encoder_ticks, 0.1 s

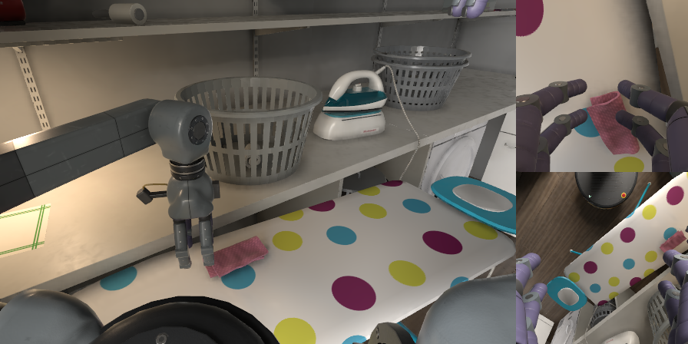R joints 159 28 -107 92 150 -106 -26, 449 -53 464, 0 0 -100, 0 100 0, 151, tips 22 -87 176, 22 87 176, -22 87 176, -22 -87 176. L joints 98 92 -98 113 -90 91 40, 471 404 23, 0 0 -100, 94 34 0, 38, tips 22 29 176, 22 -29 176, -22 -29 176, -22 29 176. Torso joints 595. Camera 15 187 464, 86 17 -47, 19 -98 -1
3852,2369,830,3098,3756,839,1749,151,22,-87,176,22,87,176,-22,87,176,-22,-87,176,3168,3098,934,3333,1023,3081,2507,38,22,29,176,22,-29,176,-22,-29,176,-22,29,176,595

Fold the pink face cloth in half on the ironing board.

3852,2369,830,3097,3756,838,1749,151,22,-87,176,22,87,176,-22,87,176,-22,-87,176,3168,3097,935,3333,1023,3081,2512,38,22,29,176,22,-29,176,-22,-28,176,-22,29,176,595
